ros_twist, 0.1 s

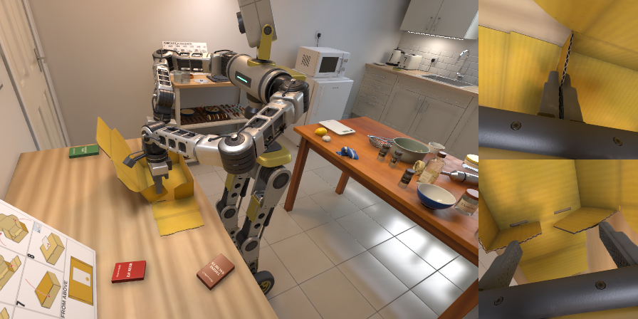R 410 -112 941, 20 -2 -98, 98 -7 20, 98. L 460 113 908, 2 4 -100, -1 -100 -4, 2. Base. Camera 578 805 1466, -44 -73 -53, -88 47 10

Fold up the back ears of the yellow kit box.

right_twist: {linear: {x: -0.020, y: 0.002, z: -0.014}, angular: {x: 0.00, y: 0.24, z: 0.01}}
right_gripper: {position: 0.086}
left_twist: {linear: {x: -0.035, y: 0.005, z: -0.026}, angular: {x: 0.02, y: -0.58, z: -0.03}}
left_gripper: {position: 0.000}
cmd_vel: {linear: {x: 0.000, y: 0.000}, angular: {z: 0.00}}
